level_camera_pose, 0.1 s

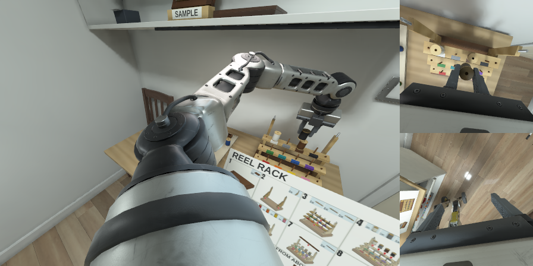R 395 297 -336, 0 100 0, 17 0 -99, 110. L 437 328 442, 15 97 20, 82 0 -57, 29. Base. Head 80 37. Camera 561, 0 60 80, 100 0 0
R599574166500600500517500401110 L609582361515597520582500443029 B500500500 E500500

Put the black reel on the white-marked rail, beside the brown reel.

L621579358515597521582500443000
